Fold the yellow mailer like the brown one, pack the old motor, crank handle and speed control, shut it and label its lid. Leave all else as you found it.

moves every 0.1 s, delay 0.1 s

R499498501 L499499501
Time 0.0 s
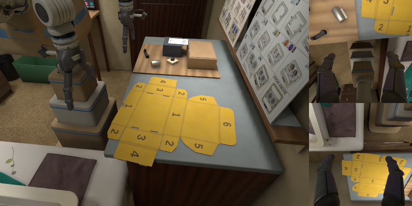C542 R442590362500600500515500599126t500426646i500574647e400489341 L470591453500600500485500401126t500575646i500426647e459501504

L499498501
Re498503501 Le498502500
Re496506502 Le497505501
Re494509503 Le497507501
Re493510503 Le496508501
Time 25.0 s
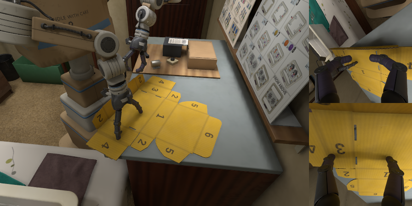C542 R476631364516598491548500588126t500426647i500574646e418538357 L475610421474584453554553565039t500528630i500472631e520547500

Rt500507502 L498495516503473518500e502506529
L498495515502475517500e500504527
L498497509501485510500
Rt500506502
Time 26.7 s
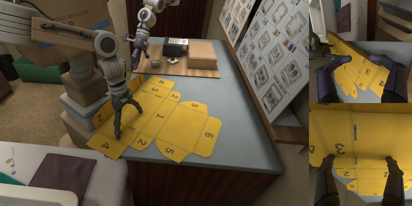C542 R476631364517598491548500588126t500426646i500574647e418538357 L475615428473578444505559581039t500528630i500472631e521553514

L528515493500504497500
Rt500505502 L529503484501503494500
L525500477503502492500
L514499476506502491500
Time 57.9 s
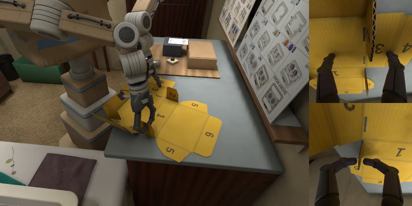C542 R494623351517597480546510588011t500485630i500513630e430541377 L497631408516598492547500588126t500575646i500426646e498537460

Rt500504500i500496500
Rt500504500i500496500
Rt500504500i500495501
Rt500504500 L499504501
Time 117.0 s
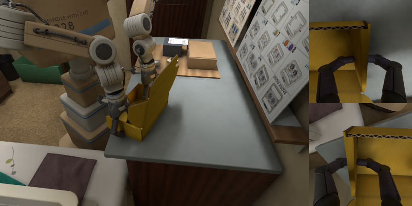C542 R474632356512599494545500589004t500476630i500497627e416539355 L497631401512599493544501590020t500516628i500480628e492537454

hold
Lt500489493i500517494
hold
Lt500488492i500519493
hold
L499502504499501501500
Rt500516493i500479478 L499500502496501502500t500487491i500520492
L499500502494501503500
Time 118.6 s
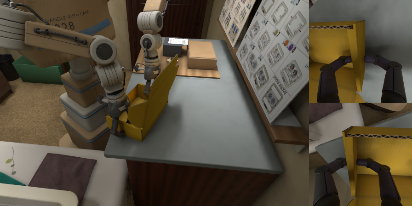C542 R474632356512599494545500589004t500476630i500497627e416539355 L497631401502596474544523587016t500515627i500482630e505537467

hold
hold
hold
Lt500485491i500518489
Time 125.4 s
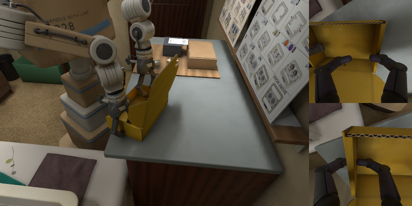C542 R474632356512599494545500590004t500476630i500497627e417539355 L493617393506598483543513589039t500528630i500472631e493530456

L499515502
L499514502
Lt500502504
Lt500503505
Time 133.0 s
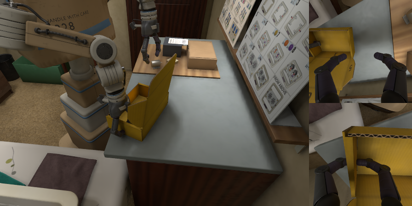C542 R474632357512599494545500590004t500476630i500497627e417539355 L497592419509599486544509590080t500547643i500451644e502508479

Lt500518501i500482501
Lt500508499i500491499
Li500496499
hold
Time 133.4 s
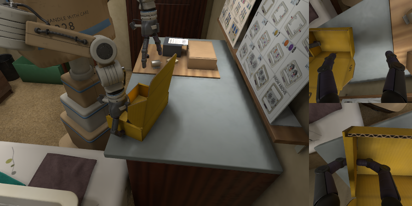C542 R474632357512599494545500590004t500476630i500497627e417539355 L497592419509599486544509590126t500573647i500427647e502508479

R497500507500501500500 L500502509501496500500t500489500i500511500
R493500518500502500500 L502508525502489500500t500488500
R490499528500503500500 L504512536503484499500t500489499i500511499
R490499531500504500500 L504513539503483499500t500493499i500510499e508500516
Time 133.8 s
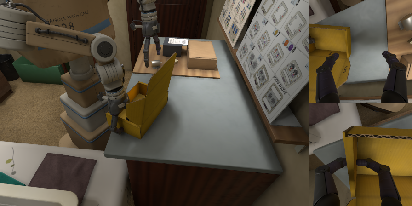C542 R473632361512599494546500589004t500476631i500497627e417539355 L498595425510599489534507594109t500563647i500437647e504509482

R490499530500504500500 L504514540503483499500t500494500i500511500e506497517
R490499530501504500500 L503514539503483499500t500495500i500512500e508501516
R490499529500504500500 L503513538503483500500t500494500i500512500e510507515
R490499529500504500500 L504514539504482500500t500493500i500512500e510508515
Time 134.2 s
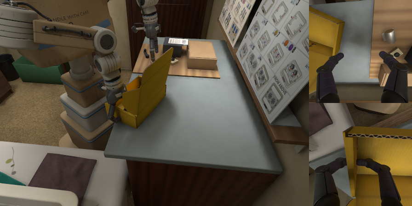C542 R469632374512599493552500585004t500476631i500497627e418539356 L500601442513599496509503600088t500556646i500450647e507509490

R492499523500503500500 L503510530503486500500t500492500i500511500
R496499512 L501504515t500492500i500505500
Lt500492500i500504500
Lt500492500
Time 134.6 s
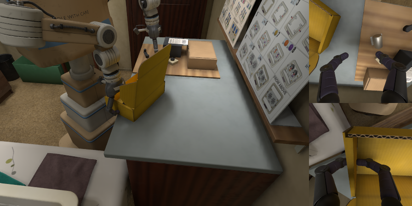C542 R467632381512599492555500584004t500476631i500497627e420539359 L502605453513599501493500600068t500546646i500461647e511511495

Lt500503500
Lt500495499i500512498
Lt500496500i500501500
L498498499t500492499i500508499
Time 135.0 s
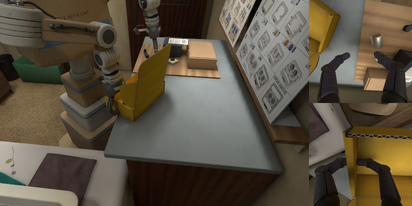C542 R467632381512599492555500584004t500476631i500497627e420539359 L502605452513599501493500600056t500541646i500468646e511511495

Lt500498500i500495501
hold
hold
B500499504
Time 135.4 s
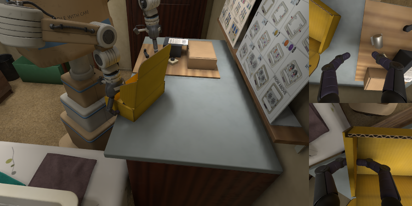C542 R467632381512599492555500584004t500476631i500497627e420539359 L502605452513599501493500600055t500537646i500465647e510511495

B501498518
Li500499500 B502496536
B503494551
B503494555
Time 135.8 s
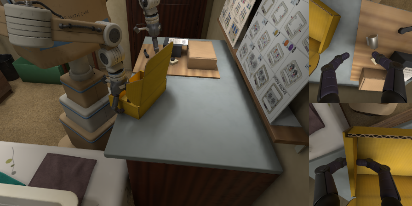C542 R472632385512599493548500587004t500476631i500497627e425539359 L502605458513599502486500599057t500537646i500464647e508511500

B503494552
B503495540
B502497523
hold
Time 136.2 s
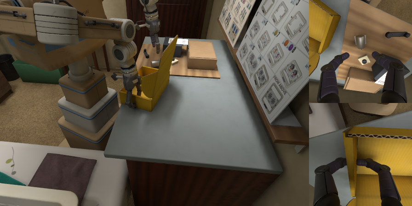C542 R481632393513599495536500593004t500476631i500497627e440539361 L501605470513599504472500596057t500537646i500463647e501511513

hold
B500500500
L499499500
Re501500501 Le502500498
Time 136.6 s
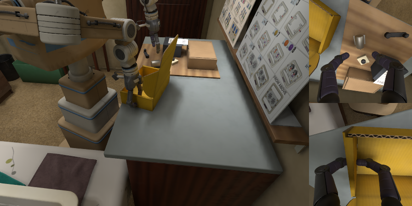C542 R482632394513599495535500594004t500476631i500497627e441539361 L501605470513599504472500596057t500537646i500463647e500511514

R499500500e501498502 L499500500e503498497
Re501497503 Le504496496
Re501496503 Le504496495
Re501495504 Le504495495
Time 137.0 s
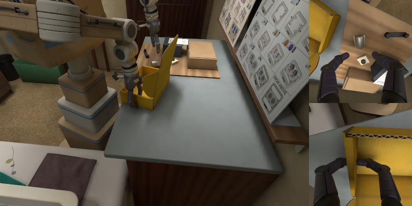C542 R482632394513599495535500594004t500476631i500497627e441538362 L501605470513599504472500596057t500537646i500463647e501510513

Re500495504 L498499500e505495495
Re500495504 Le505495495
R498499500e500495504 Le504495495
Re500496504 Le503496496
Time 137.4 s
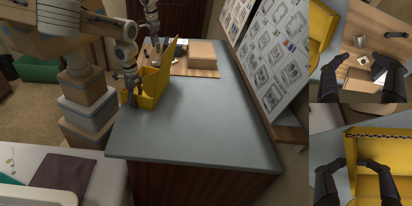C542 R482632394513599495535500594004t500476631i500497627e441535363 L501605470513599504472500596057t500537646i500463647e503507511

Re500497503 L499498500e502497497
Re500498502 Le502498498
L499497500
hold
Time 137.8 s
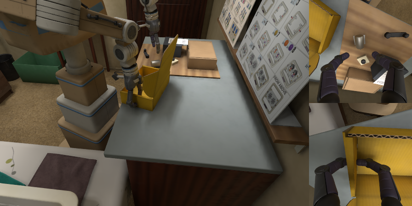C542 R482632394513599495535500594004t500476631i500497627e441533365 L501605470513599504472499596057t500537646i500463647e504505509

Rt500517492i500479478
hold
hold
Rt500512496i500484486 L498515500t500495500i500505500
Rt500504499i500495496 L498531499500499499500
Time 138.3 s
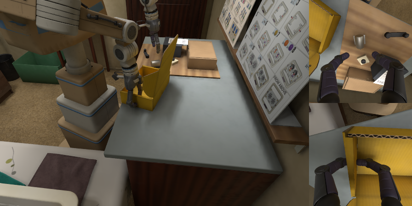C542 R482632394513599495535500594004t500476631i500497627e441533365 L501605470513599504472500596057t500537646i500463647e504505510

Rt500499500i500501500 L498536499t500495500i500505500
Rt500497499i500503500 L498532499t500496500i500505500
Rt500495500i500507501 L498529500t500495500i500505500
R499498500t500486502i500528502 L498523501i500505500e501518494
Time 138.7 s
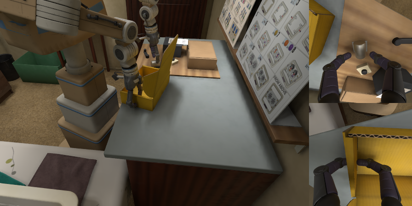C542 R482632394513599495535500594009t500473631i500499627e441533365 L500621470513599505471499596045t500531646i500469647e506516505

Rt500488504i500530502 L498513500t500496500i500505500e500510495
Rt500497499i500521502 Lt500496500i500506500e500503499
Rt500506498 Lt500496500i500505500
Rt500509498 Lt500496501i500502500
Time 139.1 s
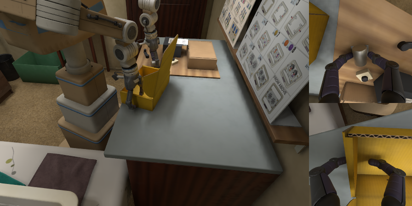C542 R482632394513599495535500594046t500464632i500526630e441533365 L500626470513599504471500596034t500525646i500475647e506521504

Rt500506499 Lt500499500i500502499
R499495499 Lt500492497i500514495
R498478495 Lt500485494i500526490
R497459491501500500500 Lt500479491i500533485
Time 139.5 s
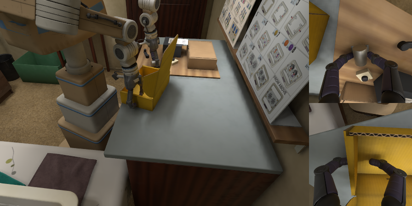C542 R482630393513599495535500594040t500471630i500527630e441533364 L500626470513599504471500596030t500524646i500477646e506521504

R495449492504500499500 Li500531486
R492449492506500498500 L499497500t500479491
R488455483508500497500 L499490500t500479492i500531486e501499505
R485462471508500497500 L499481500e501496508
